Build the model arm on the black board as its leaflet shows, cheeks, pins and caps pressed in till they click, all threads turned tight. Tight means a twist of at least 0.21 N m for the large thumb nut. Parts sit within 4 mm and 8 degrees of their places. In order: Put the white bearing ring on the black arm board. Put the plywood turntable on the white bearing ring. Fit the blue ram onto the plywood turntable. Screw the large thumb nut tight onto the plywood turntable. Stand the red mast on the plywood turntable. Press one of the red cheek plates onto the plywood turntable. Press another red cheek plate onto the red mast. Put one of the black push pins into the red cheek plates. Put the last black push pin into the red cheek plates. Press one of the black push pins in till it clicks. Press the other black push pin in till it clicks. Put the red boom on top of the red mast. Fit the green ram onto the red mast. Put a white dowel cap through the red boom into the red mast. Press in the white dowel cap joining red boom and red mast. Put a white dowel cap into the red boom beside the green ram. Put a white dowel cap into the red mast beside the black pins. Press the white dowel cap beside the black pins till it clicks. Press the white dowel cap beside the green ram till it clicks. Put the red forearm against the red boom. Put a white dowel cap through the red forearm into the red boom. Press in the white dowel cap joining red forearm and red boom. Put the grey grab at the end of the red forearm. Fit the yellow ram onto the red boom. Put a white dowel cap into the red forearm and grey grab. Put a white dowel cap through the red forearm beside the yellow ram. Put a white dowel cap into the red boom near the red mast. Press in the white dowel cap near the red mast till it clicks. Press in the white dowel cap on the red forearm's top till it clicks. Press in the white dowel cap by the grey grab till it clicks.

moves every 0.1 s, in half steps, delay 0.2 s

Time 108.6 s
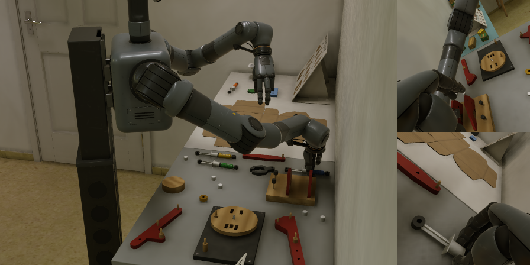C523 R598719664499600500524500597012t516532623i525560624m506561624r487540560e532645584 L552647671499600500489500599096t517513622i529394623m506393625r487460567e488637741

R491428489501490498500
R479408479499480496500r500501498
R462404461500470494500e511476416
R446410446499466491500
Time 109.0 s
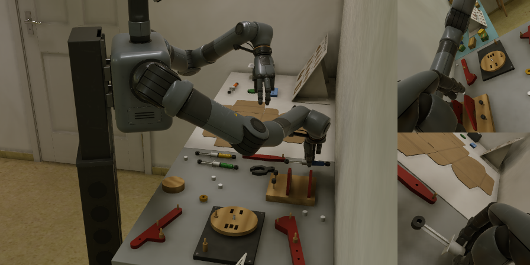C523 R597707663501600500518500598012t516532623i525560624m506561624r487541558e534643578 L552647671499600500489500599096t517513622i529394623m506393625r487460567e488637741

R435422434499464491500
R428434428498462493500
R424446422497460497500
R420454419496460499500
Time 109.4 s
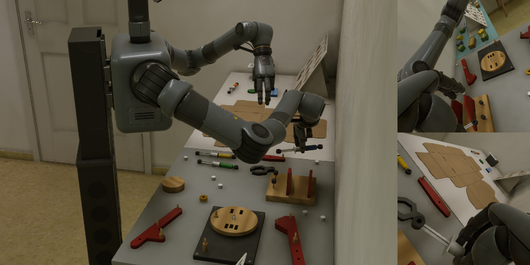C523 R585688651509600500493500600012t516532623i525560624m506561624r487542556e534639557 L552647671499600500489500599096t517513622i529394623m506393625r487460567e488637741

R419466416495462503500
R417476416494462505500
R416486413496460507500
R416494411495460509500
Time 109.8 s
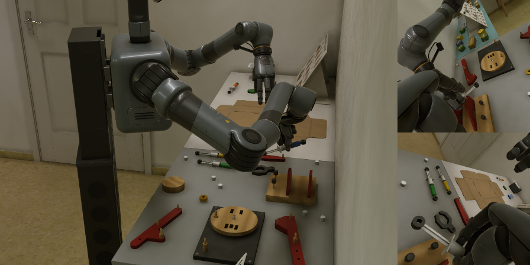C523 R565678630510599501461503592012t516532623i525560624m506561624r487542556e526633534 L552647671499600500489500599096t517513622i529394623m506393625r487460567e488637741

R416502413495462511500
R418508414496464511500e454466444
R418514412496464511500e451464447
R418518412497466510500
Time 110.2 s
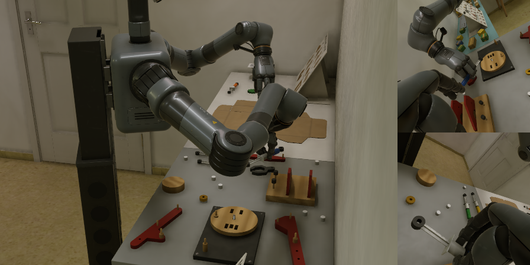C523 R547678611504600500436502577012t516532623i525560624m506561624r487542556e515627521 L552647671499600500489500599096t517513622i529394623m506393625r487460567e488637741

R420524413498468508500
R420528413498468508500
R420532413498468506500
R427532417498472501500
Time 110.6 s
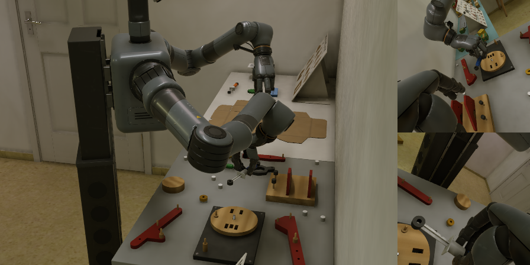C523 R528683592499600499419500559012t516532623i525560624m506561624r487542556e502619510 L552647671499600500489500599096t517513622i529394623m506393625r487460567e488637741

R449524442498480499500
R473514471500488500500
R486508483499494502500
R488508484498494499500t504525490i499487495r500501500
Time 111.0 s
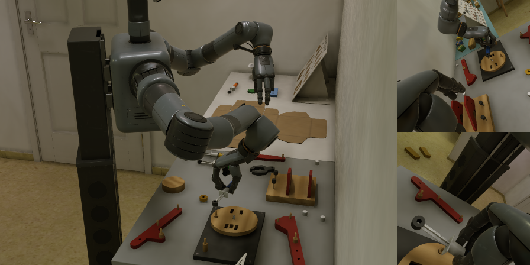C523 R517687579499600499411500546012t516532623i525560624m506561624r487542556e494610505 L552647671499600500489500599096t517513622i529394623m506393625r487460567e488637741

R488508484498494499500
R486508485500494500500
R486508485501494498500
R486508485501494498500e477510493 Le500500500
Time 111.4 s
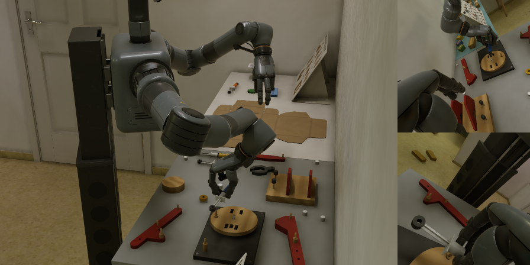C523 R514690575500600499409500541012t517532623i525560624m506561624r486543556e492606504 L552647671499600500489500599096t517513622i529394623m506393625r487460567e488637741

R485508489500492500500e463552493
R486508498502488501500e437620500
R488510486501492498500e397666516
R478532462497492495500e381644532
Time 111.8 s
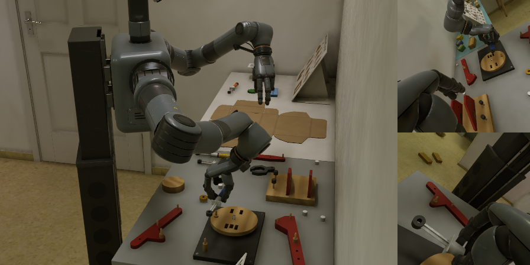C523 R511691574500600500406500534012t517532623i525560624m506561624r486543556e483619503 L552647671499600500489500599096t517513622i529394623m506393625r487460567e488637741

R468554455495482494500e413570524
R477552474495482494500e470508503
R492540491e503492497
R501524498
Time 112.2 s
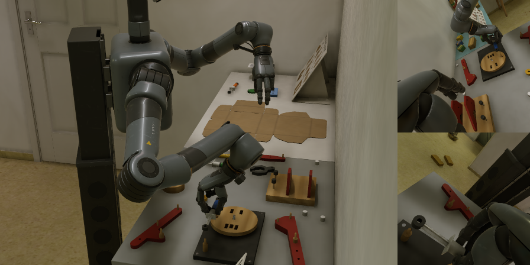C523 R506700566504600499403504525012t517532623i525560624m506561624r486543556e465636507 L552647671499600500489500599096t517513622i529394623m506393625r487460567e488637741

R502510501
hold
hold
hold
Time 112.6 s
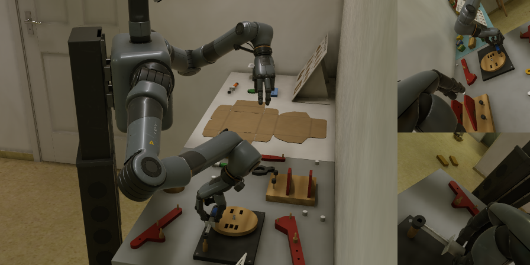C523 R506704566504600499403505524012t517532623i525560624m506561624r486543556e466636507 L552647671499600500489500599096t517513622i529394623m506393625r487460567e488637741

hold
R498502499
R496504501
R498504501
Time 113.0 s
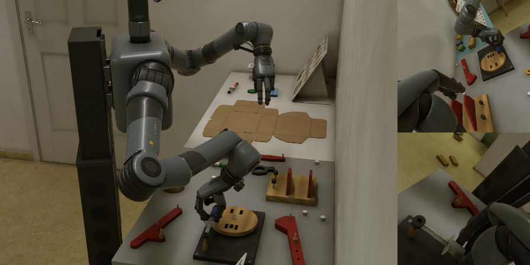C523 R506704566504600499403505525012t517532623i525560624m506561624r486543556e466636507 L552647671499600500489500599096t517513622i529394623m506393625r487460567e488637741

hold
R500500500
hold
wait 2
R500502500
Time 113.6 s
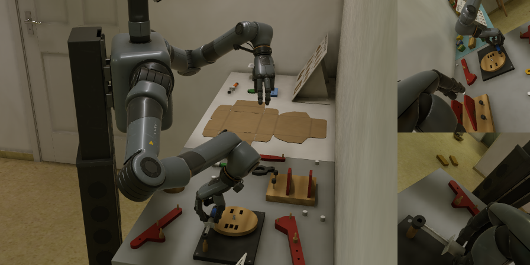C523 R506704566504600499403505525012t517532623i525560624m506561624r486543556e466636507 L552647671499600500489500599096t517513622i529394623m506393625r487460567e488637741

R500504500500498500500i499486495m500490496
R500504500
R500504500
R500504500
R500504500
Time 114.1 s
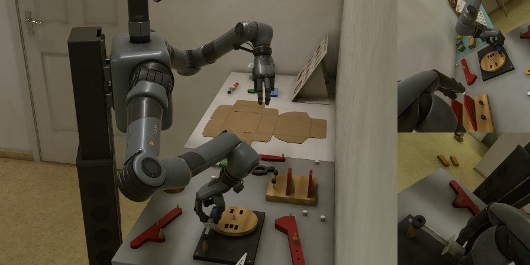C523 R506705566504600499403505524012t517532623i525560625m506561624r486543556e466637508 L552647671499600500489500599096t517513622i529394623m506393625r487460567e488637741

hold
hold
hold
R498502499
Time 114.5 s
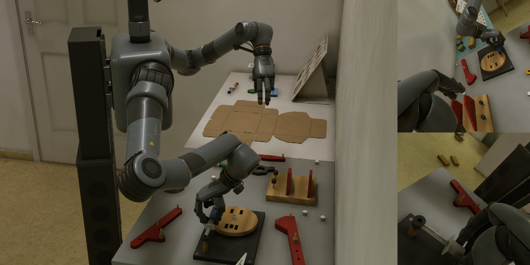C523 R506706566504600499403505524012t517532623i525561625m506561624r486543556e466637508 L552647671499600500489500599096t517513622i529394623m506393625r487460567e488637741

R498506499
R500510500
R499510502
R500510500
R500510500
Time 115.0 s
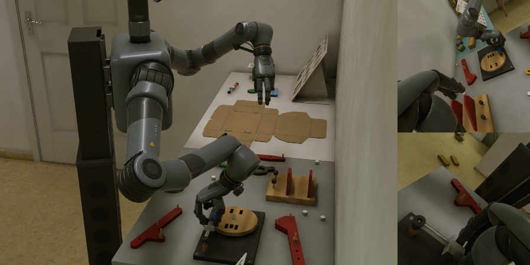C523 R506707566504600499403504524012t517532623i525560625m506561624r486543556e466637508 L552647671499600500489500599096t517513622i529394623m506393625r487460567e488637741

R500508500
R500506500
hold
hold
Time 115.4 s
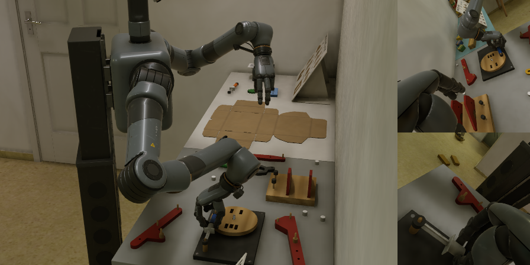C523 R506709566504600499403505524012t517532623i525561625m506561624r486543556e466638508 L552647671499600500489500599096t517513622i529394623m506393625r487460567e488637741

R500500500
hold
hold
hold
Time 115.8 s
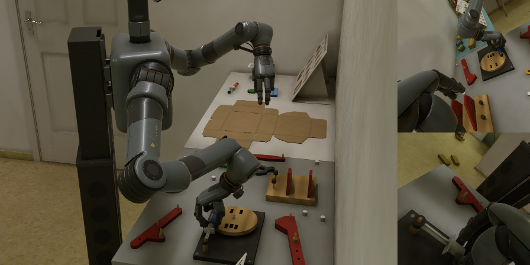C523 R506709566504600499403505524012t517532623i525561625m506561624r486543556e466638508 L552647671499600500489500599096t517513622i529394623m506393625r487460567e488637741

R500500500
hold
hold
hold
Rt504523491
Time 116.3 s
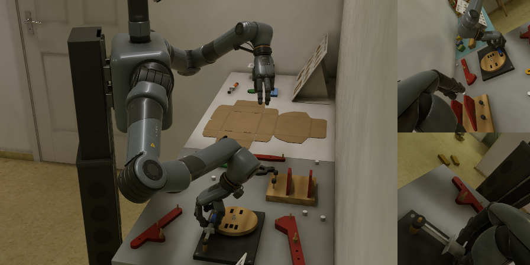C523 R506709566504600499403505524012t517532623i525561625m506561624r486543556e466638508 L552647671499600500489500599096t517513622i529394623m506393625r487460567e488637741

Rt502511497i499493498m500495498
Rt500499500i500501500m500500501
Rm500501500
Rt500499500i500502500m500502500
Rt500499500i500502500m500502500
Rt500497500i500503500m500504500
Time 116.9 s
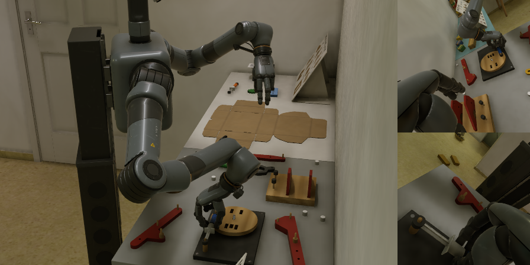C523 R506709566504600499403505524016t517530623i525562625m506562625r486543556e466638508 L552647671499600500489500599096t517513622i529394623m506393625r487460567e488637741

Rt500493500i501507500m500506500r500498504
Rt500495500m500506500r500499505
Rr500499505
Rr500499506
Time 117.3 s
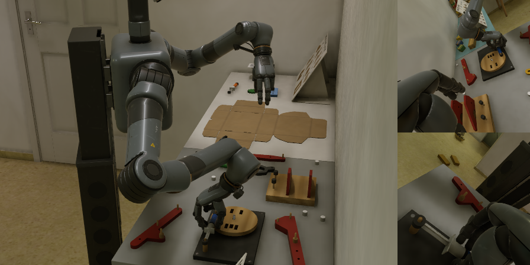C523 R506709566504600499403505524026t517525623i525567625m506567625r487542558e466638508 L552647671499600500489500599096t517513622i529394623m506393625r487460567e488637741

hold
Rr500499504
hold
hold
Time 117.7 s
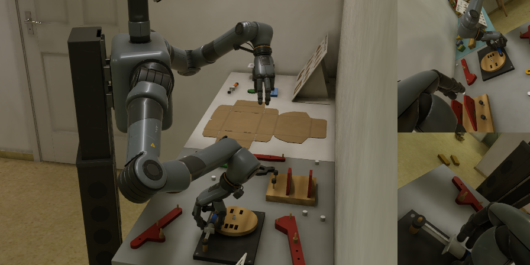C523 R506709566504600499403505524030t516524623i526570625m506570625r487540566e466638508 L552647671499600500489500599096t517513622i529394623m506393625r487460567e488637741

R500498500 L500498500
R500488500e500488500 L500488500e500488500
R500472500e500472500 L500472500e500472500
R498458499e500460500 L500458500e502460501
R498452499e501456498 L498452499e504456499
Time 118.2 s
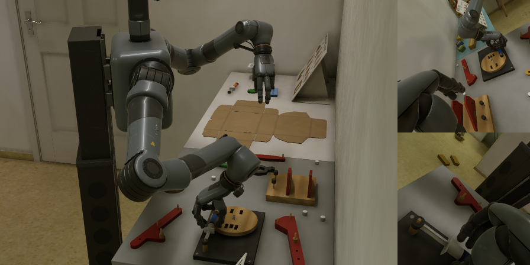C523 R506706566504600499403505524030t516524623i526570625m506570625r487540566e466635508 L553644671499600500489500599096t517513622i529394623m506393625r487460567e488634741

R500454500e501458498 L500454500e502458499
R500460500e500460500 L500460500e500460500
R500472500e501466502 L500470500e496464499
R500488500e501480502 Le496480501
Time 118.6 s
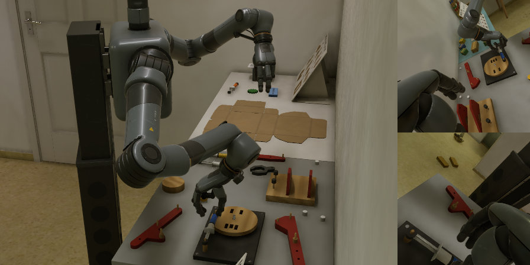C523 R506696566504600499403505524030t516524623i526570625m506570625r487540566e466626508 L552634671499600500489500599096t517513622i529394623m506393625r487460567e489624741

Re499496502
hold
hold
R509496524511506504500t500497501i500503500m500503500
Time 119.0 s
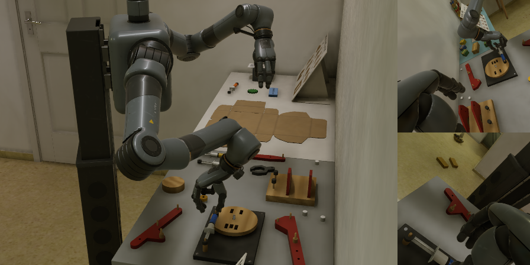C523 R506694566504600499403505524030t516524623i526570625m506570625r487540566e466623508 L552632671499600500489500599096t517513622i529394623m506393625r487460567e488622741

R516492551521512506500
R520486577521514513500t500497500
R521484596516514517500
R511492608504512516500
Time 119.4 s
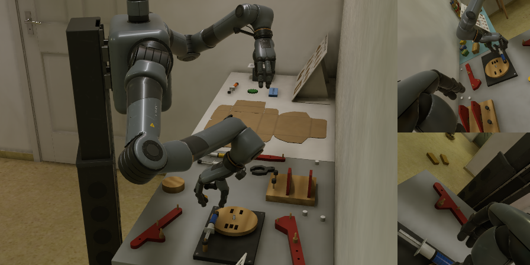C523 R508693577499599510405496531035t516521624i526573625m506573625r487540566e469630512 L552632671499600500489500599096t517513622i529394623m506393625r487460567e488622741

R497502612492510512500
R483514610488510505500e541560565
R474528605488510498500e524554564
R468548591490512493500e508544557
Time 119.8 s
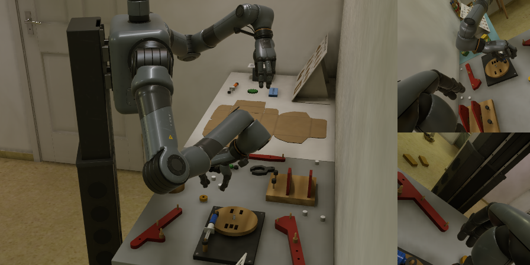C523 R508693601491599507409489539036t516520623i526573625m506573625r487540566e481644525 L553632671499600500489500599096t517513622i529394623m506393625r487460567e488622741

R469564574491512489500
R475564553495508490500
R482552532499506491500
R489532515
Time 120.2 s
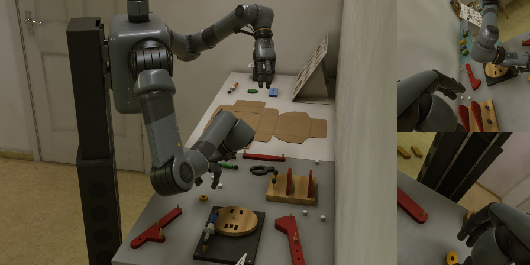C523 R502706618497600500411497546036t516520623i526573625m506573625r487540566e482652536 L552632671499600500489500599096t517513622i529394623m506393625r487460567e488622741

R494514505501502498500
hold
hold
hold
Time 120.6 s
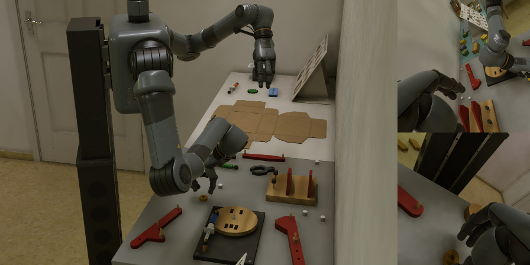C523 R501710620499600500412499548036t516520623i526573625m506573625r487540566e481653537 L552632671499600500489500599096t517513622i529394623m506393625r487460567e488622741

R500516500501500498500t501503500i500498500m500498500
R500534500t501509499i500495499m500496499r500500499
R499536498t501504500i500498500m500498500r500500501
R500528500t500499500
R500514500m500501500r500500501
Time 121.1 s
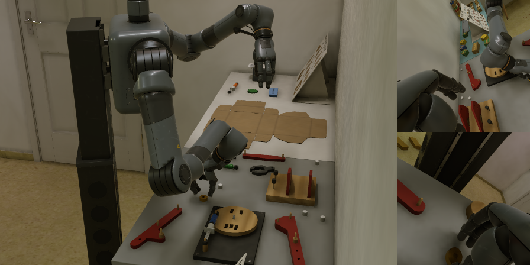C523 R501715620500600500412500548029t517525623i526570624m506570624r487540566e480653537 L552632671499600500489500599096t517513622i529394623m506393625r487460567e488622741

Ri500501500
hold
R500500500
Rt500502500i500497500m500497500
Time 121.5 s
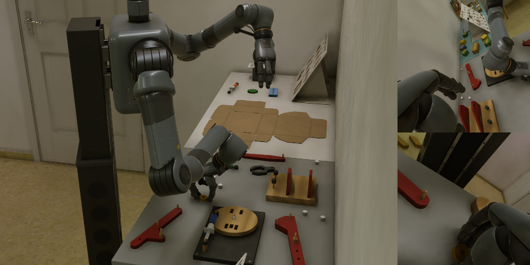C523 R501717620500600500412500548032t517522623i526571625m506571624r487540567e480653538 L552632671499600500489500599096t517513622i529394623m506393625r487460567e488622741

R500502500t500505500i500495500m500495500
hold
Rt500504500i500495500m500495500
R500498500t500503500i500495500m500495500
Rt500498500i500495500m500499500
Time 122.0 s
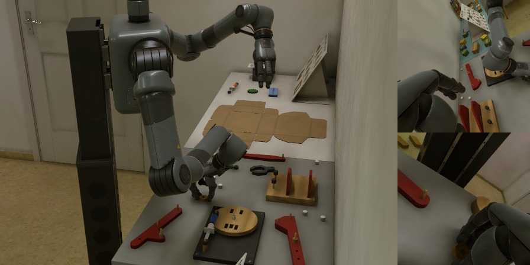C523 R501718620500600500412500548023t517527623i525566625m506566625r487540567e480654538 L552632671499600500489500599096t517513622i529394623m506393625r487460567e488622741

Rt500502499i500499499m500499499
Rt501508498i500498499m500498499r500500498
Rt501514497i500497499m500495498r500500497
Rt501509498m500496498r500500497
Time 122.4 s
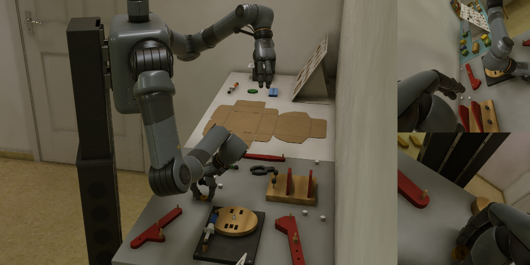C523 R501718620500600500412500548022t517526623i525564624m506564624r487540567e480653538 L552632671499600500489500599096t517513622i529394623m506393625r487460567e488622741

Ri500495499r500500497
Rm500495498r500500497
Rt500508499r500500497
R500496500t500509498r500500497
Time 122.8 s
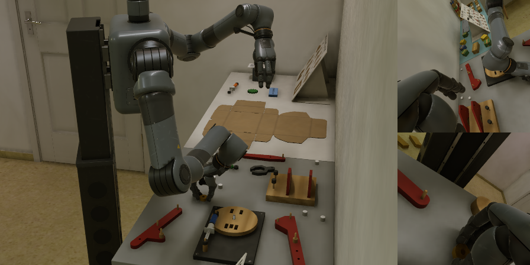C523 R501718620500600500412500548020t517528623i525564625m506564624r487540563e480653538 L552632671499600500489500599096t517513622i529394623m506393625r487460567e488622741

R500480500r500500497
R501460496t501510498
R512438483502500501500m500495499r500501498e499490483
R524428463r500501498
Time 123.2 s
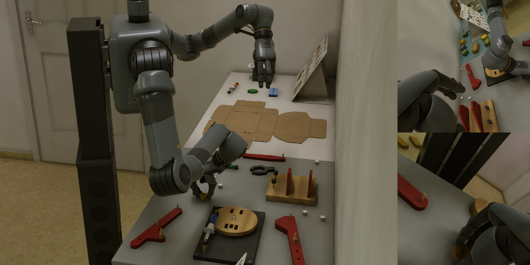C523 R501713620500600500412500548020t516528623i525564625m506564624r487540559e480653537 L552632671499600500489500599096t517513622i529394623m506393625r487460567e488622741

R538440436501498502500t501511497i500495498m500494498
R551460415501498502500t502512497i500494498m500493497r500501499
R559468405
R557468403r500501499e501460456
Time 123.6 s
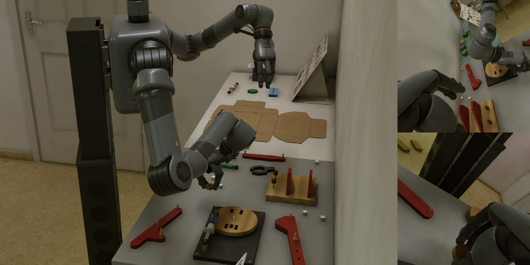C523 R509700607499600502412498547020t517528623i525563624m506564624r487541557e481646528 L552632671499600500489500599096t517513622i529394623m506393625r487460567e488622741

R553470403496500499500t501512497m500494498e497462461
R547480408494502498500e496462465
R536512425
R523544446
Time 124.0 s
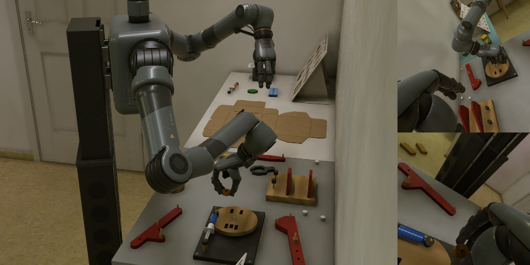C523 R521694585500600500412500548019t517528623i525563624m506564624r486542556e480637518 L552632671499600500489500599096t517513622i529394623m506393625r487460567e488622741

R510548474
R504534493
R500518500498500499500
R499508502
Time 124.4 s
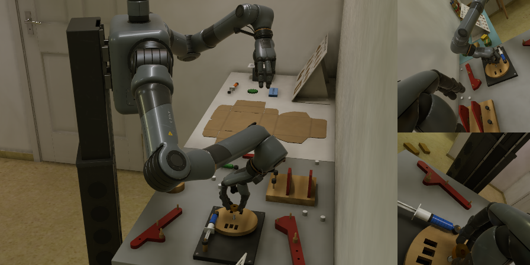C523 R524702578499600500412499548019t517528623i525563624m506564624r486542556e480637518 L552632671499600500489500599096t517513622i529394623m506393625r487460567e488622741

hold
hold
hold
R498500499
R498504501
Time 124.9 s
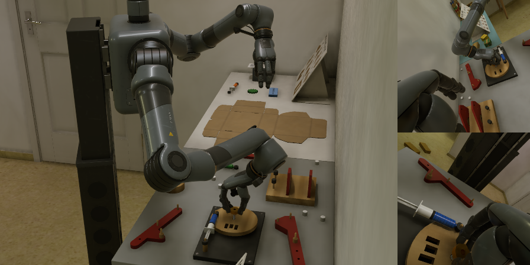C523 R524704578500600499412500548019t517528623i525563624m506564624r486542556e480637518 L552632671499600500489500599096t517513622i529394623m506393625r487460567e488622741

R498504501498500499500
R500504500
R500504500
R500504500
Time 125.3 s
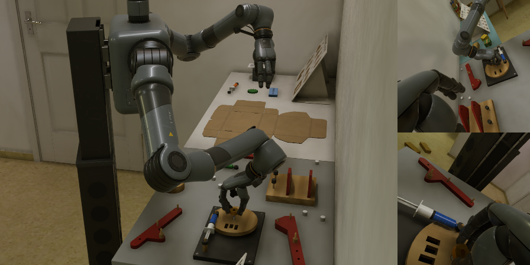C523 R523705578500600498412501548019t517528623i525563624m506564624r486542556e480638519 L552632671499600500489500599096t517513622i529394623m506393625r487460567e488622741

R500504500
R500504500
R500504500
hold
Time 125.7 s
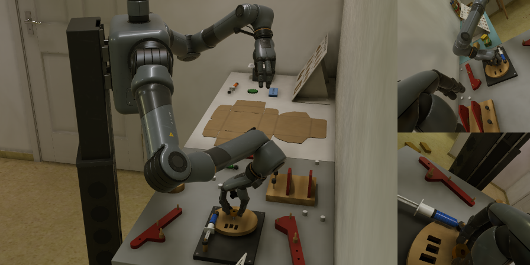C523 R523706578500600498412500548019t517528623i525563624m506564624r486542556e480638519 L552632671499600500489500599096t517513622i529394623m506393625r487460567e488622741

hold
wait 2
R500504500
R500506500
R500506500
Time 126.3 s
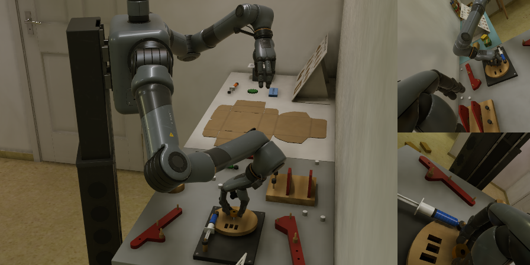C523 R523706578500600498412501548019t517528623i525563624m506564624r486542556e480638519 L552632671499600500489500599096t517513622i529394623m506393625r487460567e488622741

R500506500
R498504499
R498502499
hold
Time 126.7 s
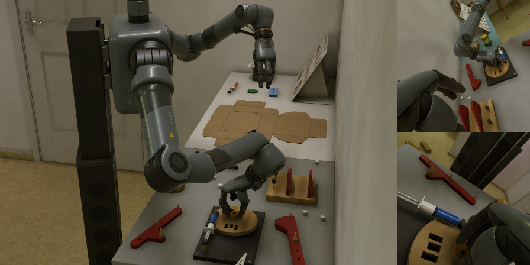C523 R524708578500600498412501548019t517528623i525563624m506564624r486542556e480638519 L552632671499600500489500599096t517513622i529394623m506393625r487460567e488622741

hold
R500500500502530501500t500512497i500495499
R498500499502562501500
R498500501502582499500e418500494
R499500502501594498500
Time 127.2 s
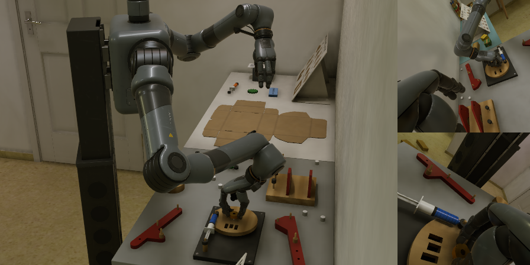C523 R523708578499600499417500556019t517528623i525563624m506564624r486542556e478638519 L553632671499600500489500599096t517513622i529394623m506393625r487460567e488622741

R499500502500598500500
R501500502501600498500e388504524
R501500502501600498500t502511497i500496499
R501500502501598498500e386510557
